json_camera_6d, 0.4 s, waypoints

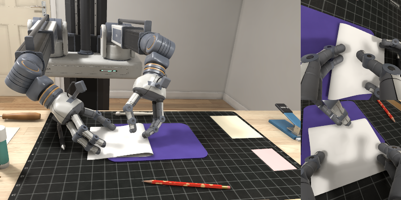R -116 89 611, 80 60 9, -11 28 -95, 98, tips 0 -58 145, 12 57 146, -12 57 146. L -26 74 615, -22 92 -31, -86 -34 -39, 21, tips 0 19 146, 12 -18 146, -12 -22 148. Camera 329, 8 -93 -35
{"right": {"position": [-0.116, 0.089, 0.611], "rotation": [0.596, -0.750, -0.285, -0.106, 0.279, -0.954], "gripper": 0.098, "thumb": [0.000, -0.058, 0.145], "index": [0.012, 0.057, 0.146], "middle": [-0.012, 0.057, 0.146]}, "left": {"position": [-0.026, 0.074, 0.615], "rotation": [0.464, -0.181, -0.867, -0.857, -0.341, -0.388], "gripper": 0.021, "thumb": [0.000, 0.019, 0.146], "index": [0.012, -0.018, 0.146], "middle": [-0.012, -0.022, 0.148]}}

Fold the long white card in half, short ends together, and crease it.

{"right": {"position": [-0.117, 0.093, 0.612], "rotation": [0.604, -0.751, -0.267, -0.101, 0.260, -0.960], "gripper": 0.098, "thumb": [0.000, -0.057, 0.146], "index": [0.012, 0.057, 0.146], "middle": [-0.012, 0.057, 0.147]}, "left": {"position": [-0.032, 0.079, 0.643], "rotation": [0.465, -0.180, -0.867, -0.856, -0.343, -0.388], "gripper": 0.023, "thumb": [0.000, 0.019, 0.146], "index": [0.012, -0.018, 0.146], "middle": [-0.012, -0.024, 0.149]}}
